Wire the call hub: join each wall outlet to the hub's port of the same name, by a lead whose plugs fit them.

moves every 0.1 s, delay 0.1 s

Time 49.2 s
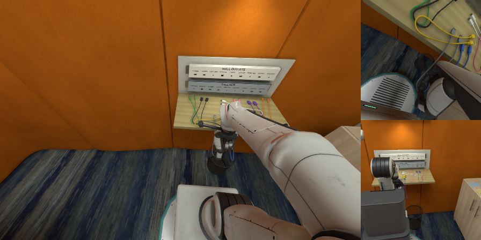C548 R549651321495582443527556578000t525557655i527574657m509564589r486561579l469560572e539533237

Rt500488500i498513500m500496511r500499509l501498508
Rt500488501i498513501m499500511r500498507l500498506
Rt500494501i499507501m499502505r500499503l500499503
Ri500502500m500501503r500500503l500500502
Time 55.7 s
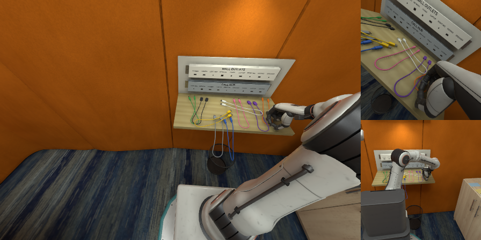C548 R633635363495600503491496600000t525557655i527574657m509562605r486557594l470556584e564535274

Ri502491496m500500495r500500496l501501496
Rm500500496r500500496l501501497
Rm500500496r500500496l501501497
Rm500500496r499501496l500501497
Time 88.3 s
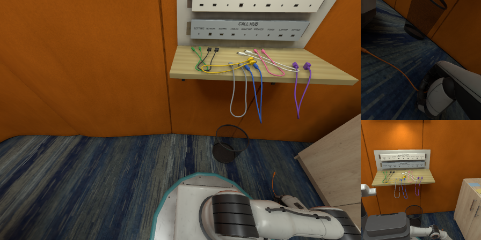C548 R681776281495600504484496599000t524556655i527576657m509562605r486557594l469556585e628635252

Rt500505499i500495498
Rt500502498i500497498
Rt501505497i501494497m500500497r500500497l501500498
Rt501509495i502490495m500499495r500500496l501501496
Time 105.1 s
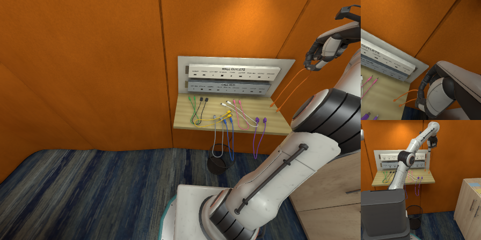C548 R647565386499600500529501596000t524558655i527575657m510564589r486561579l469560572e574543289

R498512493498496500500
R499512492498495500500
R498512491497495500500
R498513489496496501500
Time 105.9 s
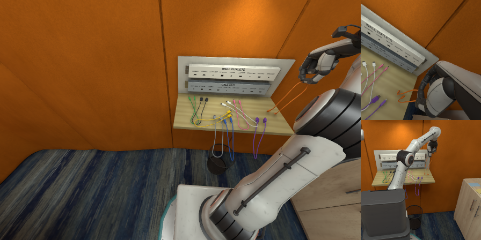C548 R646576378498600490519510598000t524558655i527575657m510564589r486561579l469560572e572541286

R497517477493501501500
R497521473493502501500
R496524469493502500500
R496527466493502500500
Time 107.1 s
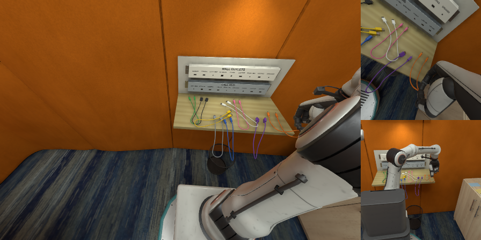C548 R642616334496592461525539589000t524558655i527575657m510564589r486561579l469560572e557533270

R497537472496499500500
R497537475497500500500
R497537480498500500500
R498537485498500500500
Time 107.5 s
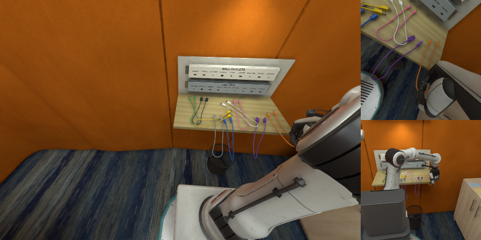C548 R641633322495590456525544586000t524558655i527575657m510564589r486561579l469560572e556533268

R499536491
R499533496
R499520499
hold
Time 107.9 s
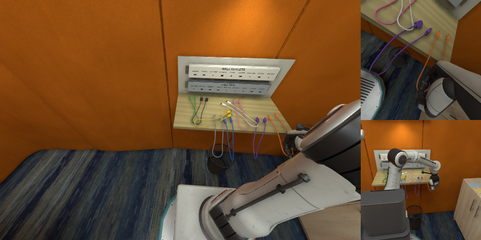C548 R641648319494589454525546586000t524558655i527575657m510564589r486561579l469560572e559533269

hold
hold
hold
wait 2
R500500500
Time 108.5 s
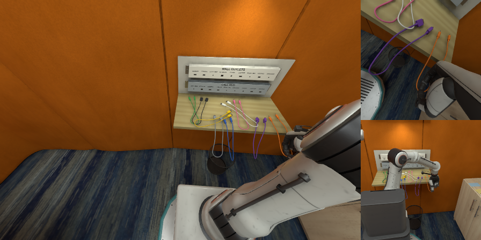C548 R641648319495589455525545586000t524558655i527575657m510564589r486561579l469560572e559533269

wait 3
Rt501508495i501492495m500500501r500500501l501499501
Rt500500497i500501497m500500503r500498506l501498505
Rt500491499i499510499m499500508r500497512l501497509
Rt500488500i498513500m499498509r500499508l501497510
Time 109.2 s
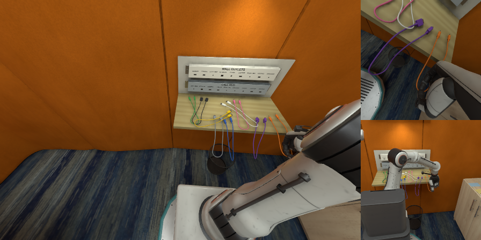C548 R641648319495589455525545586000t524557654i526576656m510564591r486559584l469558575e559534270

Rt500489501i498511501m500499507r500500503
Rm500500503r500500503
Ri500501500m500500503l500500502
Rm500500503
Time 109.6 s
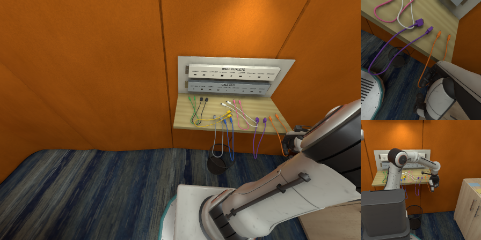C548 R641648319495589455525545586010t524545654i525589657m509562600r486558591l470555584e559534270

Rm500500503r500499502
Rm500500503
R499496500m500500503
R499491500
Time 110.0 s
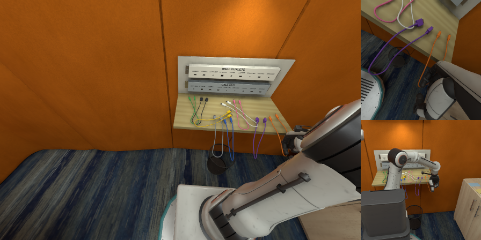C548 R641648319495589455525545586010t524545654i525589657m509562604r486557594l469556585e559534270

R499484502501503498500i500499500
R498477506502509495500t500502499i500497499m500500499r500500499l501500499
R496474509503514493500t500502500i500498500m500500501r499500500l501500500
R494473511504515492500i500499500m500500501
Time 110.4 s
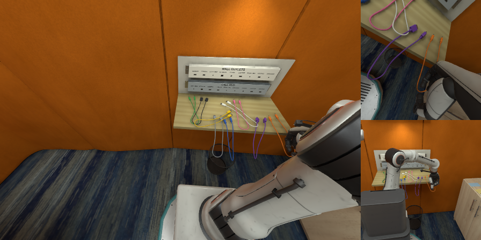C548 R640641321495590457535542584008t524545654i525587656m509562604r486557593l470555585e555533267

R494475511505515493500t501504499i501496498m500500498r500500498l500500498
R494479512505516493500t500499500i500499500m499500500r501500500l500500499
R493484513504516494500t500502499i500497499m500500499r500500499l500500499
R493487514505516494500t500500501i500500501m500500502r500500502l500500501
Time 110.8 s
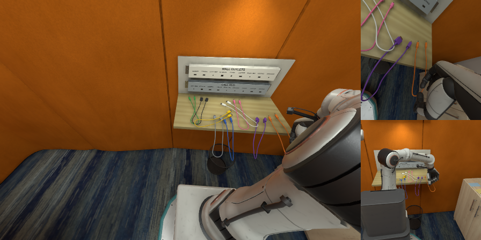C548 R638631326496593464559531575005t524547654i525586656m509562604r486557593l470556584e546531262

R493489515505516495500t500501500i500499500m500500501r500500501
R493490515505517495500t501505499i501495499m500500497r500501497l501501497
R492492516505517495500t500501500i500499500m500501500r500501500l501500500
R492492516505516494500t500499501r500500501
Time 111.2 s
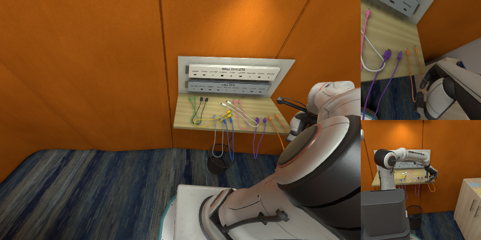C548 R635626333495596472578521559000t525550653i526583656m509561603r486557591l470556582e542531259

R492493516505516494500i499502501
R492494516505516495500l500500501
R492496516505517496500
R492497516505517496500
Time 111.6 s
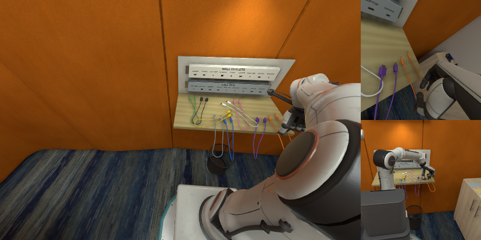C548 R632624340497598480590511542004t525548655i525585657m509562605r486557593l470556584e541531258

R492499517506517496500
R491501517506517497500
R491502517506516497500
R491503517505516497500
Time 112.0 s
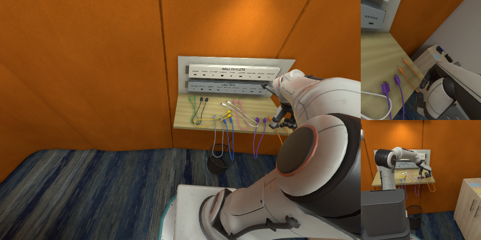C548 R628624349499599490599503514004t525548655i525585657m509562605r486557593l470556585e542531260

R491504517505517498500
R491505517506517498500
R491505516506516498500
R491504516506516497500
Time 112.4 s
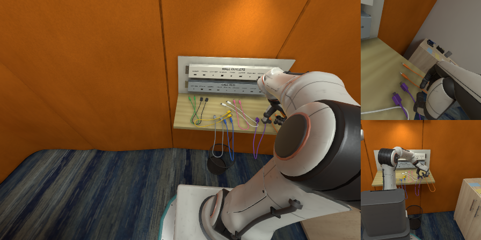C548 R624626357501600498599498488004t525548655i525585657m509562605r486557593l470556585e545531267

R494503512504512498500
R497501506
R500500501500501501500
R500499499
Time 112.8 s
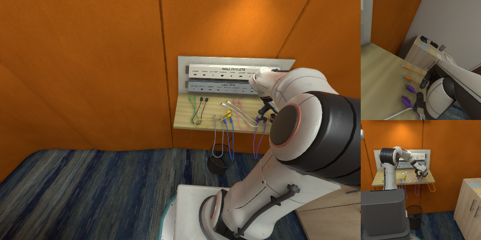C548 R622627361504600502597497474004t525548655i525585657m509562605r486557593l470556585e547532272

R500499499500500500500
hold
hold
R502507501501494504500
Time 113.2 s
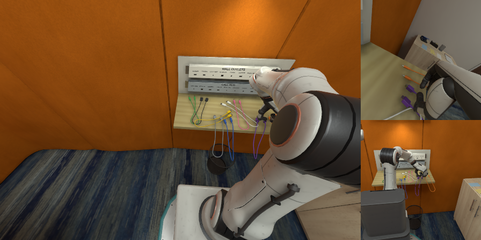C548 R622627361504600502597497474004t525548655i525585657m509562605r486557593l470556585e547532273

R504514502501489507500
R505514502501490506500
R503511501502494504500
R501509500501497502500
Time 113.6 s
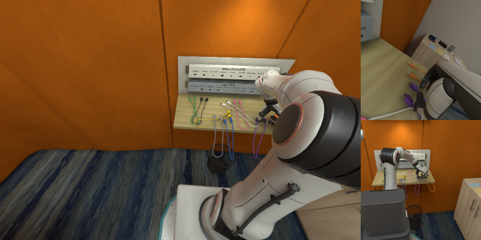C548 R623632363496600503599505486004t525548655i525585657m509562605r486557593l470556585e548532272

R500508499
hold
hold
hold
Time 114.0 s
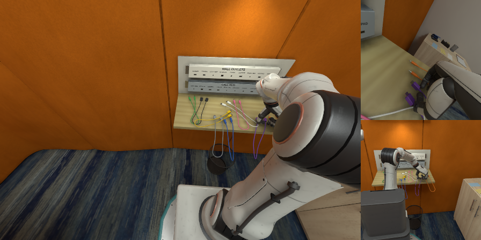C548 R623635363494600504599506488004t525548655i525585657m509562605r486557593l470556585e548532273

R500500500t500503500i501497500
Rt500505500i501495500
Rt500505500
Rt500504500i500495500
Ri500495500
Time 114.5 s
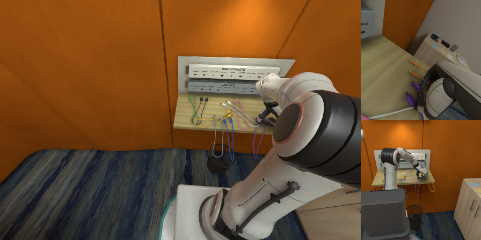C548 R623635363494600504599506488000t525552655i526581657m509562605r486557593l470556585e548532273

Rt499503500i500495500
Rt500501499i500498499
Rt500505497i501495497m500500497r500500497l500500497
Rt501508496i502492495m500500495r500500496l501500496
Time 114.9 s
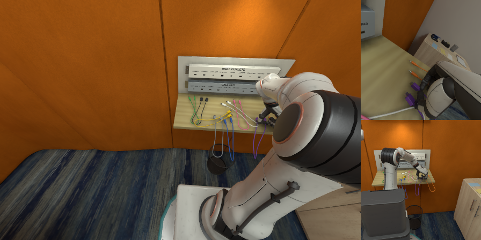C548 R623635363494600504599506488000t524554655i526577658m509562605r486557593l470556585e548532273

Ri502492496r500500496l501501496
Rt501505498i501495498m500500496r500500496l501501496
Rt500504498i500496498m500500496r500500496
Rt500504499m500500496r500501496l500501497
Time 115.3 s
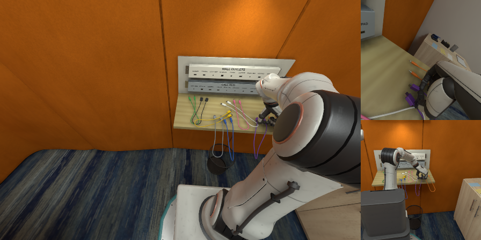C548 R623635363494600504599506488000t524555654i527576657m509562600r486557589l470556580e548532273

Rm500500496r500501496l500501497
Rm500500496r499501496l500501497
Rt501504498m500500496r499501497l500501497
hold
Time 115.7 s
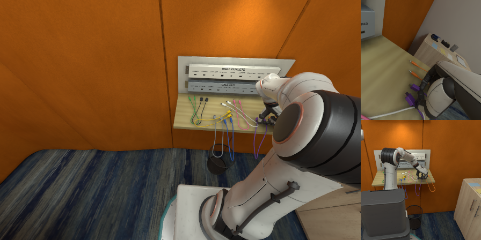C548 R623635363494600504599506488000t524555655i526576657m509563594r486558583l470558575e548532273

R499499499m500501498r500502498
R500493501
R501488503500500499500
R501489507498500493500
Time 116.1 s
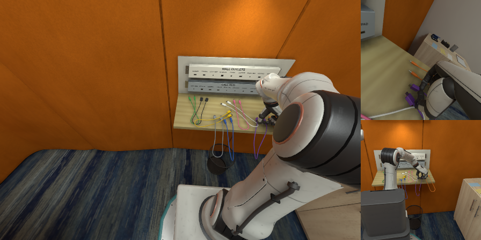C548 R623634363494600504599506488000t524555655i526576657m509563591r486560581l469559574e548532273

R501492511496500486500
R501495514494500483500r499501499
R502496515494500483500t501505497i501495497m500500499l500501499
R502497515495500483500t501506497i501494497
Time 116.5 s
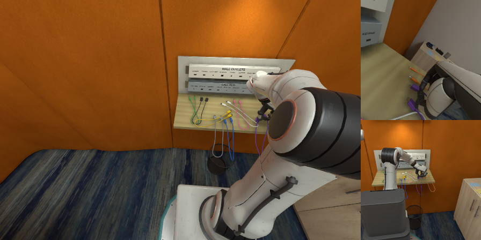C548 R625630367511599498599489488000t524555655i526576657m509564591r486560581l469559573e548533277

R502496515495500482500t501507497i501493497r500501499
R502496515495500482500t501508497i501492496
R502497515495500483500t501508496
R501500514495500485500t501505498i501495497m500500501r500500501
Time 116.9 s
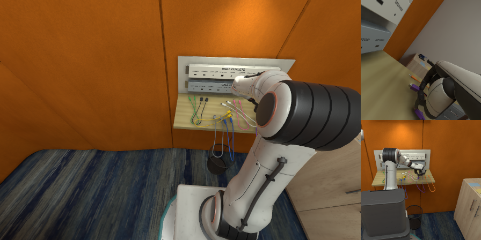C548 R628628373536593490592463490000t524556654i526576657m510563590r486561580l469560573e548536287

R501502512496499489500t501504498i501496498m500500503r500499503l501499502
R501505509498499494500m500499505r500498504l501498504
R501507505500500498500
R500505502m499499504r500499503l501499503
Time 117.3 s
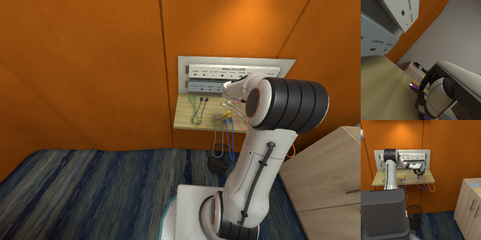C548 R629629378550585485585448493000t524555654i526576657m510563593r486560583l469558575e549540296

R500501500
hold
Rm500501499r500500499l501500499
Rm500501498r500501498
Rm500501497r500501497l500501498
Rl500501498
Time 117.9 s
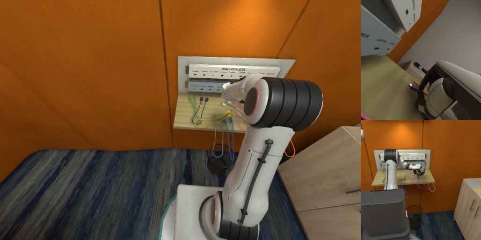C548 R629630378551585485585448493000t524555654i527576657m509563595r486559584l470557577e549540297

hold
hold
R501499499495504502500
R501500500490507504500m500500499
R500501500492505503500t501501499i500499499m500499502r500500502l501499502
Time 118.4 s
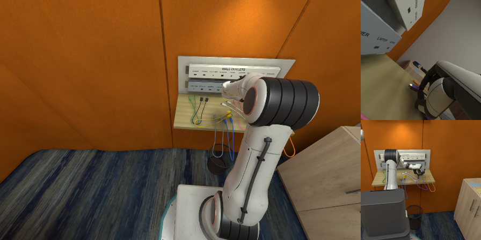C548 R629630378548585479586449492000t524555654i527576657m509563593r486560583l469558575e549541299

R500500499t500497499i499504499m500501505r500497505l500499502
Rt500494500i499508500m500499509r500498509l501498508
Ri499507500m500500506
Rr500501505l501499506
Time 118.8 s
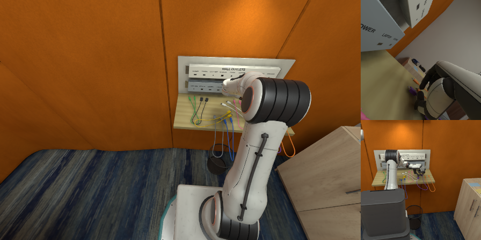C548 R629631378546585473587450492000t524551654i526582657m509562600r486557590l470556581e550543302

Rm500500503r500500503
Rm500500503
Rm500500503
Rm500500502
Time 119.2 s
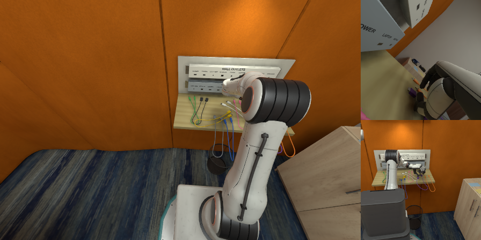C548 R629631378546585473586450492004t524549655i525585657m509562604r486557594l470555585e550543302

R499499499
hold
R499499499500500501500
R499499497504499507500
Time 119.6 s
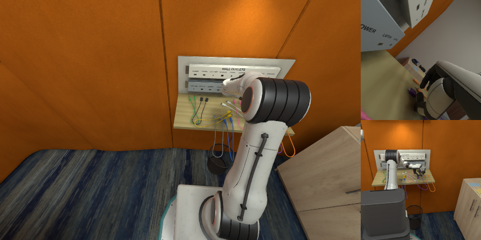C548 R629631378546585473587451492003t524549655i525585657m509562605r486557594l470555585e550543302

R500498495508498512500
R501496493510497515500
R501496494510497516500
R501496495510498516500
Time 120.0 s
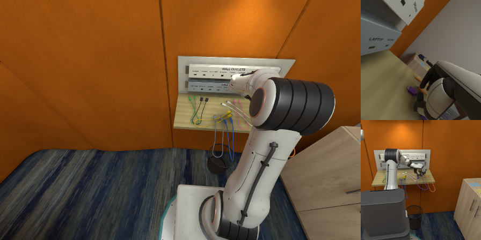C548 R628631377533593483593465491003t524549655i525585657m509562605r486557594l470555585e550539295

R501497495510498516500
R501497494510498515500
R500496494509498514500
R500497496506498509500
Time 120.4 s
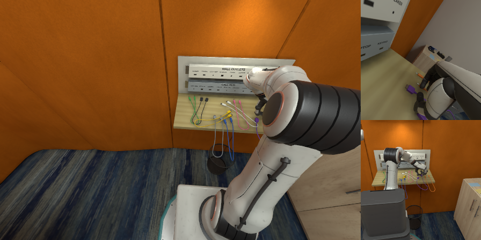C548 R627630376508600500599492490003t524549655i525585657m509562605r486557594l470555585e551535284

R500498499
hold
hold
R501506501500496497500
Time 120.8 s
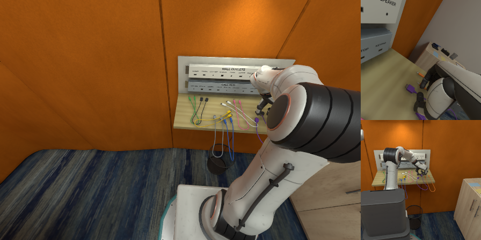C548 R627630376503600503600497492003t524549655i525585657m509562605r486557594l470555585e551534281

R501512503500492495500
R500512502500493496500
R500509501500496498500
R500508500
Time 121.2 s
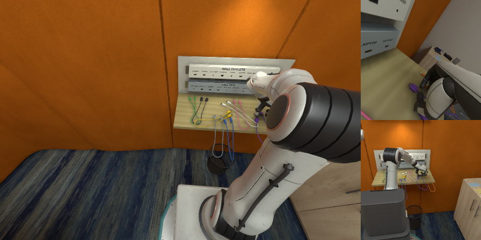C548 R627634377508600503600492500003t524549655i525585657m509562605r486557594l470555585e551534281

R500507499
R500504499
hold
Rt500499501
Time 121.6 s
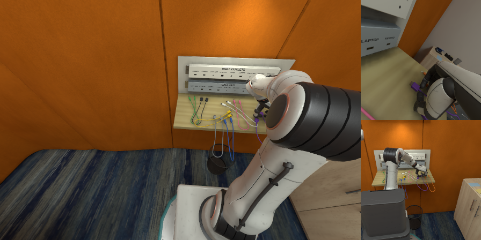C548 R627636378508600504600492501003t525549654i525585657m509562605r486557594l470555585e551535282

Rt500501501i500497500
Rt500504501i501495500
Ri501495500
Rt500503501i501495500
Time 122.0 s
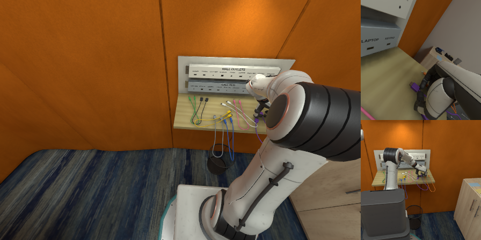C548 R627636378508600504600492501000t525552654i526581657m509562605r486557594l470555585e551535282

Rt500502501i500495500
Rt500503501i500495500
Rt500503500i500496500
Rt500501499i500498499
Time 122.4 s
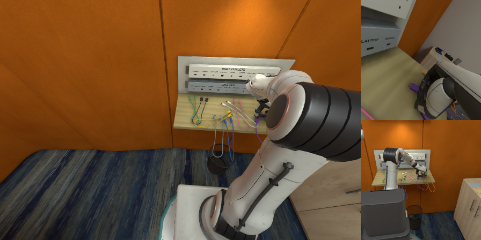C548 R627636378508600504600492501000t525555655i526577657m509562605r486557594l470555585e551535282

Rt500503498i501495497m500500498r500500497l500500498
Rm500500496r500500496l500500497
Rm500500495r500500496l500500496
Rm500500496r500501496l500501497
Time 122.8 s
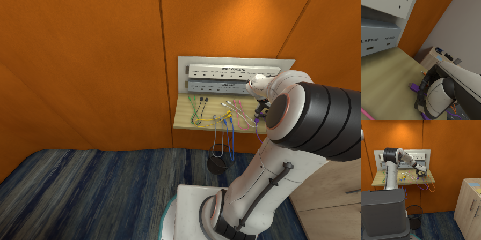C548 R628636378508600504600492501000t525555654i527576656m509562602r486557591l470555582e551535282

hold
hold
R500495497
R500489497
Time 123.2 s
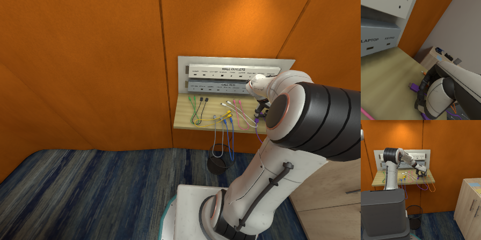C548 R627636377508600504600492501000t525555654i527576656m509562599r486558588l469556580e551535282

R499484503503502500500
R498482511506505500500
R497479519510508500500m500500499r499500499l501500499
R495480525511509500500
